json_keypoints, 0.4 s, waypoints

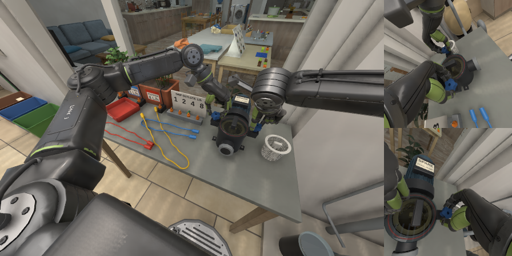R 497 -46 149, 1 0 -100, 91 -42 1, 26, tips 17 26 124, 23 66 125, 5 68 126, -10 40 62, -21 40 55. L 497 108 153, 0 1 -100, -22 98 1, 27, tips 14 -25 124, 24 -68 126, 6 -68 125, -10 -40 62, -21 -40 55. Base. Head 24 46. Camera 96 34 481, 63 28 -72, 41 -91 0
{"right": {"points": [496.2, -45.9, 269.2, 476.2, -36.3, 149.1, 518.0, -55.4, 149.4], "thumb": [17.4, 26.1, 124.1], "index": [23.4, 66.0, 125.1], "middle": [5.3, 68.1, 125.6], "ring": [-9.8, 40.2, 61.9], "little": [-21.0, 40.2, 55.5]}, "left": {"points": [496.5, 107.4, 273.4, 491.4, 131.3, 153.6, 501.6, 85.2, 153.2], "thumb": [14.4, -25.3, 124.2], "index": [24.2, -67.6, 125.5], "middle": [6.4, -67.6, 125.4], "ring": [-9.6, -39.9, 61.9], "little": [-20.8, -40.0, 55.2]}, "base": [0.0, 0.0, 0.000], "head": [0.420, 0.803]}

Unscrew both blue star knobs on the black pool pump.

{"right": {"points": [495.5, -46.8, 269.4, 481.1, -51.0, 149.3, 511.2, -42.4, 149.5], "thumb": [17.4, 52.7, 114.4], "index": [21.7, 52.9, 121.1], "middle": [5.3, 53.1, 119.8], "ring": [-9.8, 40.7, 57.6], "little": [-20.9, 40.2, 53.1]}, "left": {"points": [497.1, 107.1, 274.6, 484.0, 117.2, 154.7, 510.1, 97.8, 154.6], "thumb": [17.9, -52.5, 114.8], "index": [21.9, -51.9, 121.3], "middle": [6.0, -52.7, 120.3], "ring": [-9.6, -39.9, 58.9], "little": [-20.8, -40.1, 52.9]}}
